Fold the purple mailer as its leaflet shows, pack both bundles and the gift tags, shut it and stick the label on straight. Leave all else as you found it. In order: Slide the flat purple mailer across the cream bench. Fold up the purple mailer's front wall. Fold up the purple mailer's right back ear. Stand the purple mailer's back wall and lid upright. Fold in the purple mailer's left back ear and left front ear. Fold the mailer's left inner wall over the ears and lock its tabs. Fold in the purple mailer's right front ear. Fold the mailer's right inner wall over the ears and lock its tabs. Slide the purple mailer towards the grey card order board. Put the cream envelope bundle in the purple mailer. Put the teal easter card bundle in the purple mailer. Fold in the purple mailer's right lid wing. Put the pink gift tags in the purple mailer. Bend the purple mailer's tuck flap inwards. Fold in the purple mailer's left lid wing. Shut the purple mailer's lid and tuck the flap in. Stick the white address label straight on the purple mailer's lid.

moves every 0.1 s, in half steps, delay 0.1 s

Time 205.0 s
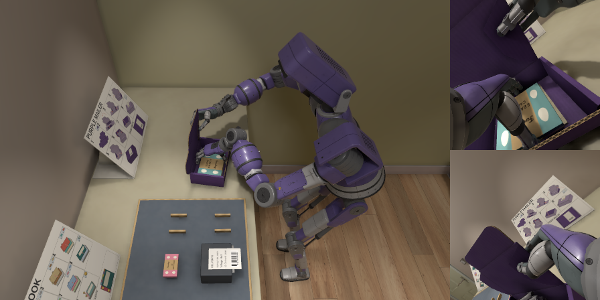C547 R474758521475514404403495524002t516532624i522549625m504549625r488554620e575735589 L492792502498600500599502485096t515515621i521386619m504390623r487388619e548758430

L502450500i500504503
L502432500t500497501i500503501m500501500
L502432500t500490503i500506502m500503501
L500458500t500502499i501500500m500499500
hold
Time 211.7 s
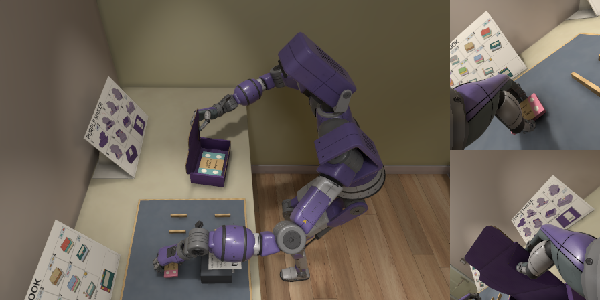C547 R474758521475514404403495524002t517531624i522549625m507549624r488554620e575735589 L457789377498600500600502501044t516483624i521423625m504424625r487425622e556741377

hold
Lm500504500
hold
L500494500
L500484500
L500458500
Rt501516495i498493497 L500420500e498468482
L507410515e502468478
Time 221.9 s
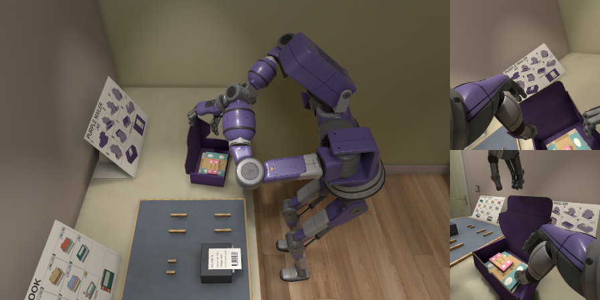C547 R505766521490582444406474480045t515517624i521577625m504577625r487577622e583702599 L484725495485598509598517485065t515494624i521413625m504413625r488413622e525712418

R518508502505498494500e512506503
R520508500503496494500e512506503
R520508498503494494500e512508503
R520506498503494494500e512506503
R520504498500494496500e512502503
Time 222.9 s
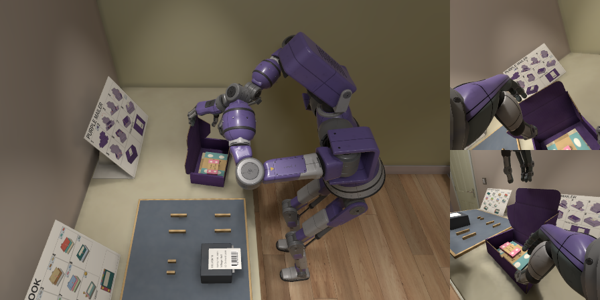C547 R514769521500584446406482472045t515517624i521577625m504577625r487577622e587704600 L484725495485598509598517485065t515494624i521413625m504413625r488413622e525712418

hold
hold
hold
R480508478514494501500e463506491
R462516458530488505500
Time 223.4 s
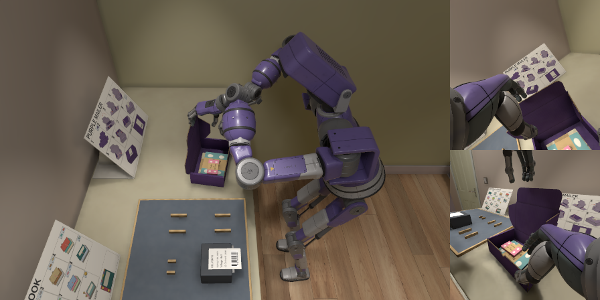C547 R514769520502586449406484469045t515517624i521577625m504577625r487577622e585704600 L485725495484598509598517485065t515494624i521413625m504413625r488413622e525712418

R451522447536486505500
R452522453535486507500
R461528462533486507500
R470532475532488505500
R475538486528488505500
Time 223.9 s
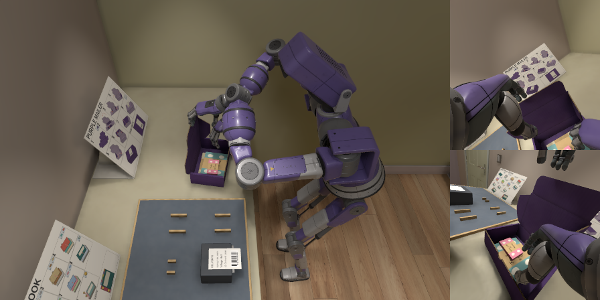C547 R502777510502598478412492454045t515517624i521577625m504577625r487577622e562705590 L484725495485598509598517485065t515494624i521413625m504413625r488413622e525712418

R481544492526488504500
R484548499526490504500e457508466
R484546499526492504500
R490538499516494501500
R498532500
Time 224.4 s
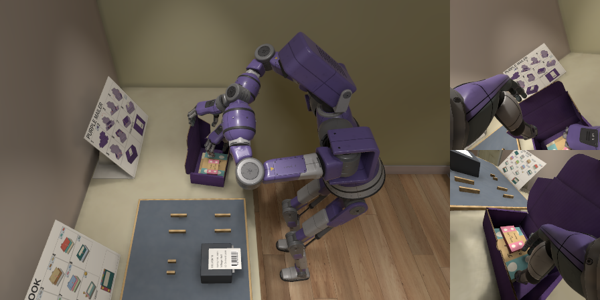C547 R498788509500600499416499446045t515517624i521577625m504577625r487577622e552707582 L484725495485598509598517485065t515494624i521413625m504413625r488413622e525712418

R502530502
R502526500
R502524502
R502524502t501506500i500498500m500499500
Rt501510500i500496500m500498500
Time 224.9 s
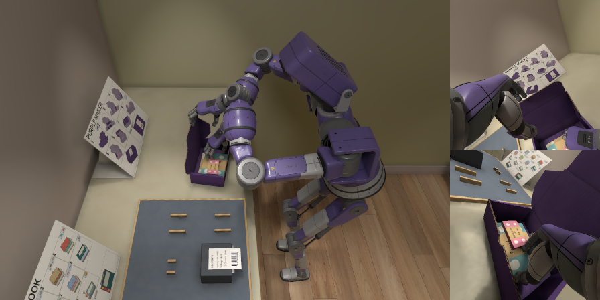C547 R498791509500600500417500445045t514515624i521575625m504576625r487577622e551709581 L485725495484598509598517485065t515494624i521413625m504413625r488413622e525712418

Rt501513499i500495500m500498500
L492500501t500496500i500504500m500503500r500503500
Rt501511499i500496500 L467500505t500494500i500506500m500505500r500505500
Rt501507500i500497500 L443500509m500505500
R504522504t501503500i501499500m500501500 L435502510t500495500i500506500m500505500r500505500
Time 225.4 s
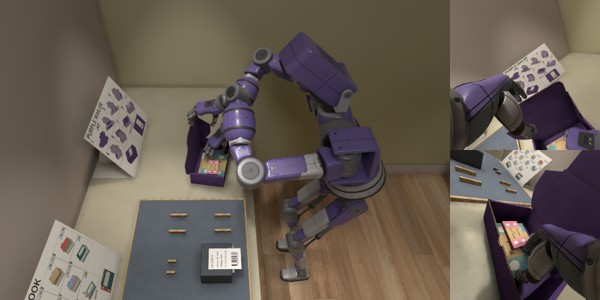C547 R498791509500600499417499445037t514522623i520574625m504574625r487577622e551709581 L479725496485598509598516485056t515489624i521418625m504417625r488417622e525711420

Rt501500500i501500500 L445506509502502502500t500495500i500505500m500505500r500505500
Rt501498501 L465516505i500505500m500505500r500505500
Rt500497501i500501501m500501501 L486524501t500496500i500505500m500505500r500505500
Rt500496501 L498524500t500496500i500504500m500505500r500505500
L500522500t500496500i500504500m500505500r500505500
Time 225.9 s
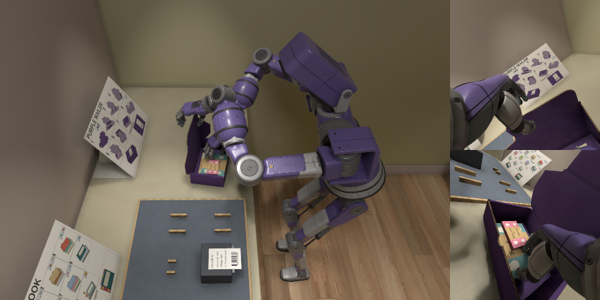C547 R497791509499600499417499445036t515523623i521574625m504575625r487577622e551709581 L471729497484598510597517485042t515483624i521426625m504425625r488424622e525713421

Ri500502500m500502500 L498522500t500496500i500504500m500505500r500505500
Rt500496501 L498524500t500496500i500504500m500505500r500505500
L498522500t500496500i500504500m500505500r500505500
L498518502t500496500i500504500m500505500r500505500
Rt500495501 L498510502t500496500i500504500m500505500r500505500
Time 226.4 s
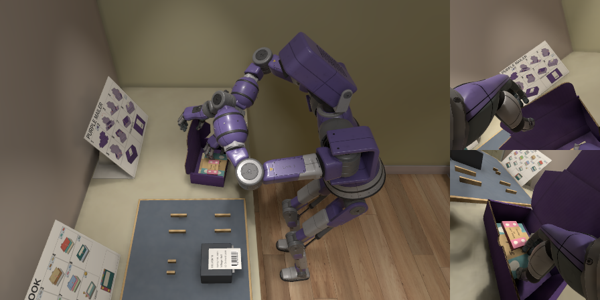C547 R498791509500600499417499445037t515523623i520574625m504575624r487577622e551709581 L472734497484598510597518485031t515478624i521431625m504432625r488431622e526717421

Lt499496500i500504500m500505500r500505500
Lt499496500i500504500m500505500r500505500
Rm500501501 Lt500496500i500504500m500505500r500505500
Lt500496500i500504500m500505500r500505500
Lt500496500i500504500m500505500r500505500
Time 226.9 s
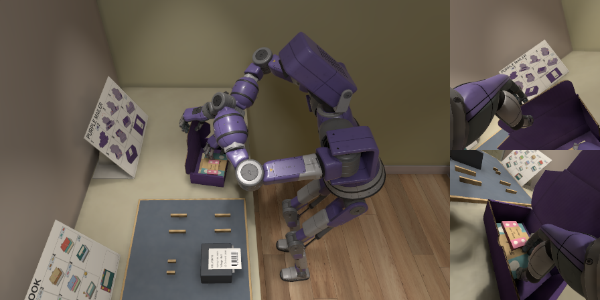C547 R497791509500600500417499445037t515523623i520574624m504575625r487577622e551709581 L472735497484598510597518485018t515472624i521437625m504439625r488439622e526717421

Lt500496500i500504500m500505500r500505500
Lt500496500i500504500m500505500r500505500
L496502502t500495500i500505500m500505500r500505500
Lt500495500i500505500m500505500r500505500
Lt500495500i500505500
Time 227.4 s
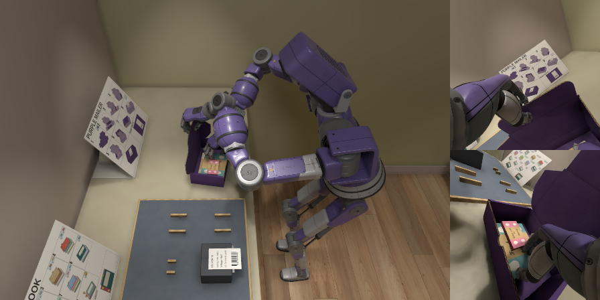C547 R497791509499600500417499445037t515523623i520574624m504575625r487577622e551709581 L471735497484598510597518485004t515465624i521445625m504448626r488447622e526717421

Lt500495500i500505500
Lt500494498i499503499m500502499r500502499
L496502500t502484494i499507496m501505497r500504498
Lt503474488i499512493m501509495r501505498e498492498
R506526505 Lt503472487i499513493m501509495r501505498
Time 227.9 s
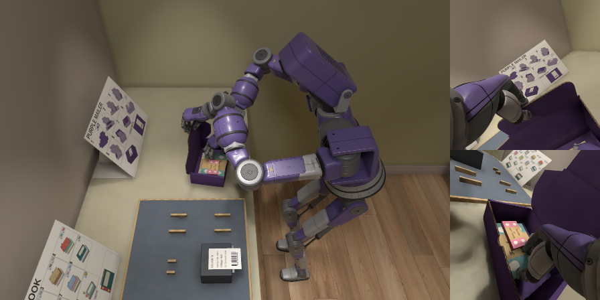C547 R497791509499600500417499445037t515523623i520574624m504575625r487577622e551709581 L471735497484598510597517484000t515462624i521449624m504449625r487449622e526716421

Li499514494m500510495
hold
Lr501506497
Li496513494
hold
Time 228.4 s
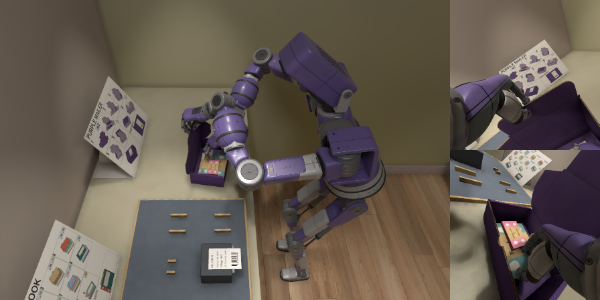C547 R497791509499600500417499445037t515522623i520574624m504575625r487577622e551709581 L471735497484598510597518484000t516462624i523450625m502450625r488449622e526716420

L504502500501498508500
L516504497502498522500
L524506496505500533500
L524510496507500537500
L518516496507498537500
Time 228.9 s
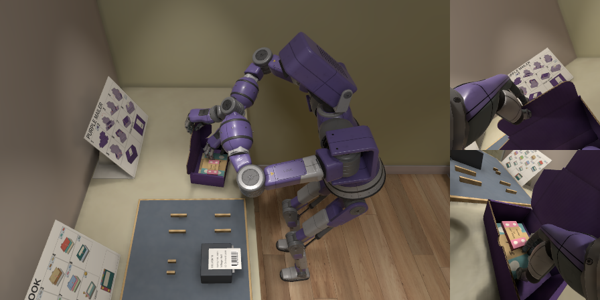C547 R497791509499600500417499445037t515522623i520574624m504575625r487577622e551709581 L475735497464592513591538485000t515462624i522449625m502450625r487449622e528721415

L512520497505498537500
L510526499505500537500
L506532499505500533500i497514493m503511494e516534483
L504538498503498528500e515532487
L502544500502498522500m502510495r501505498e515534493
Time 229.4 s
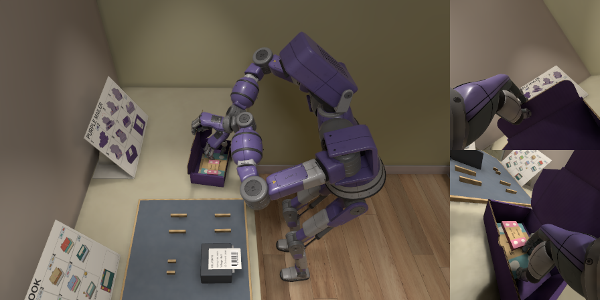C547 R498791509499600500417499445037t514523623i520574625m504575625r487577622e551709581 L478737496434573518572568489000t515458622i519446625m506447626r487446623e531729410

L500544500501498512500e513530495
L496538500500498504500
hold
hold
hold
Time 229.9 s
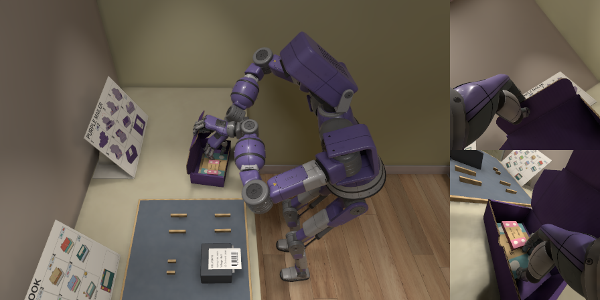C547 R498791509499600500417499445037t514523623i520574625m504576625r487577622e551709581 L479738496430569518568573489000t515456621i518445626m505445627r487444623e532732409

L504536498497500488500t503483493i501516494m500511495r501507497
L516542495498500482500t501493497i501506498m500504498r500503499
L523552494496498474500t500501500i500499500m500500499r500499500
R503526506 L520552496495498469500m500499500r500498500
L518544496495498467500t500498499i499497500m500499500r500497500
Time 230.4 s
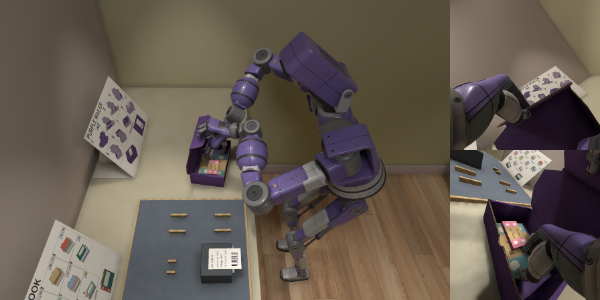C547 R498791509499600500417499445037t515523623i520574625m504576625r487577622e551709581 L485744495441579516578561488009t514464624i518441626m505438628r486440624e533733409

L518544496495500465500t500497498m500502499r500499500e498500502
L510546497495500471500t501498498i500497499m500502498r501496499e498500502
L504548498496500478500t501504498i501491499m500496498r501492498
Lt502509499i501486499m499493498r501488497
L496520500t501517500i502485500m499491497r501487498
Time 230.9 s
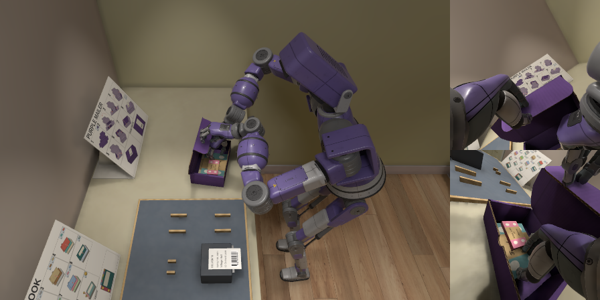C547 R498791509499600499417499445037t515523623i520574624m504575625r487577622e551709581 L489750495453587515586549486025t515471623i518432625m505429626r487431622e533734409

Lt500512501i502491500m498490498
Lm498494498
Li501499500r500499500
Lm499500500
Li501502500m500501501
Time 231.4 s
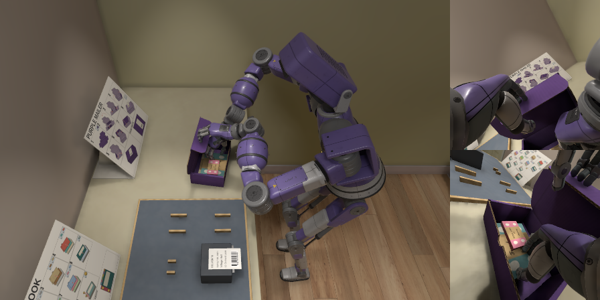C547 R498791509499600499417499445037t515523623i520574624m504575625r487577622e551709581 L489750495454587515586548486048t515483624i521421625m503419623r488422621e533734409

L498504498t500501500i501501500r500499500
L504488498m501502501
L506474499m500503501
L500466500m500504501
L488464501i499500500m500504501
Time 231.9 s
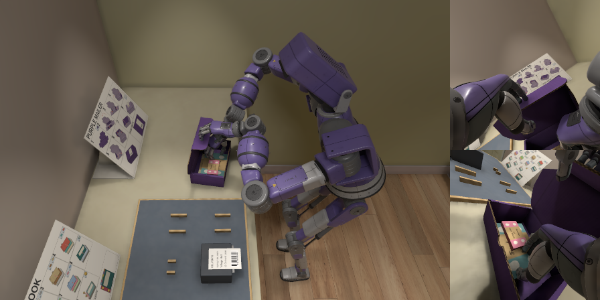C547 R498791509499600499417499445037t515522623i520574624m504575625r487577622e551709581 L490744494454588514587548486047t515484624i522422625m504421625r488422621e532732410

L478468504
L477478488m500501500e495478489
L481488444e511484443
L483496406502500498500m500499500e529492406
L485504398506500497500e542500397
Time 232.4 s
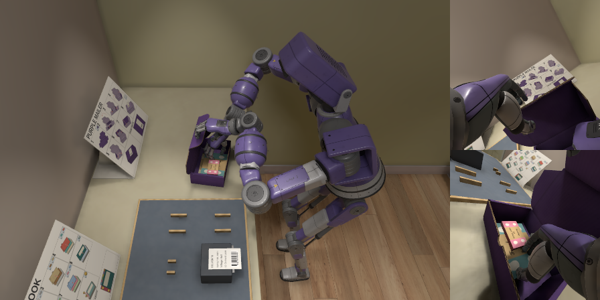C547 R497791509499600499417499445037t515522623i521574624m504575625r487577622e551709581 L486739484455588515587547487046t515484624i521422625m504423625r488422621e534727400

L486506414514500495500e547502408
L486508434523500494500e550506420
L485508448531500493500
L486508457537502491500
L486510461537502491500
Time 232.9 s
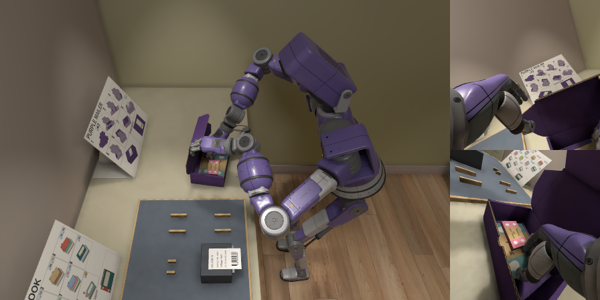C547 R497791509499600499417499445037t515522623i521574624m504575625r487577622e551709581 L483741467461584538590543497047t515484624i521422625m504422625r488422621e547729379

L484510460539500492500
L485510462539500492500
L485512464539502490500
L483514466539502490500
L483516470539500492500e536504475
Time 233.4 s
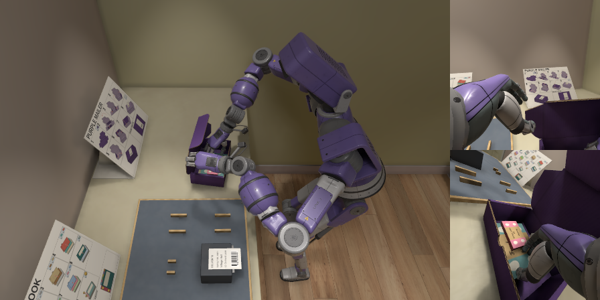C547 R497791509499600499417499445037t515522623i521574624m504575625r487577622e551709581 L480743459467571563593535509047t515484624i521422625m504422625r488422621e560732369

L480520474539500492500e532508483
L478522478539502492500
L478524482539502492500
L477526486539500490500
L477528492539500490500
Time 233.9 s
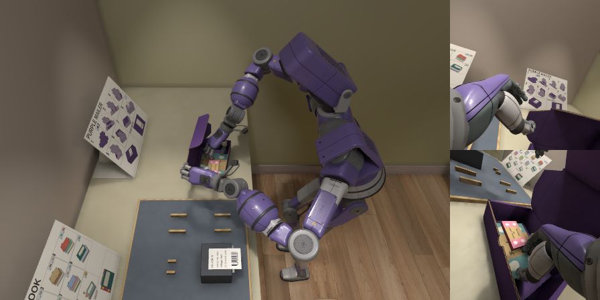C547 R497791509499600499417499445037t515522623i521574624m504575625r487577622e551709581 L475747454473546584596522519047t515484624i521422625m504422625r488422621e566736367

L472530493539502492500
L472532495537502491500
L474534498537500491500
L478540500533500493500
L482546504520500496500
